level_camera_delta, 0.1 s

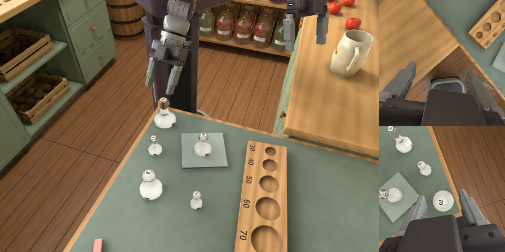R -85 511 645, -29 84 -46, -86 -1 51, 62. L 331 410 713, 14 91 -40, -94 0 -33, 94. Camera 657, 0 73 69, 100 0 0

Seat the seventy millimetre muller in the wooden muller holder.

R509507511490512507500 L500500500
